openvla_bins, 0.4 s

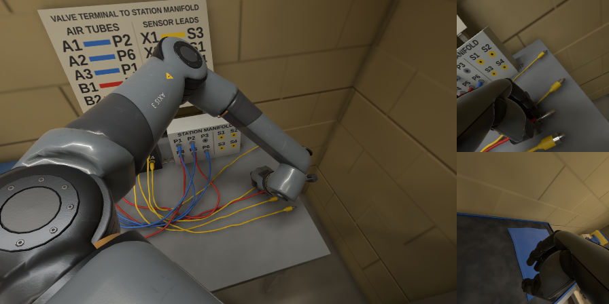R 541 293 185, -1 67 74, 83 42 -36, 23, tips 17 27 123, 25 66 124, 6 66 125, -13 40 67. L 126 125 737, 9 65 76, 41 67 -62, 8, tips 16 -35 124, 25 -58 125, 6 -60 124, -13 -40 60. Base. Head 35 48. Camera 649, 0 -67 -74

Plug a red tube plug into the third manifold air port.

128 128 128 128 128 128 59 128 128 128 128 128 128 128 128 128 128 128 128 127 115 115 128 128 128 0 128 128 128 128 128 128 128 128 128 128 127 127 128 128 128 128 128
